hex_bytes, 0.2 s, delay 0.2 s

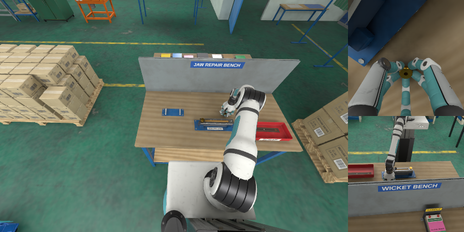R 461 928 654, 0 100 0, 15 0 99, 23, tips 0 -19 146, 19 -6 146, 12 15 146, -12 16 146, -19 -6 146. Base. Camera 944, 0 83 56, 100 0 0

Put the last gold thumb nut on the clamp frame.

8007FD76780580079CF2F800800800800800800800800800800800800800800800800800800
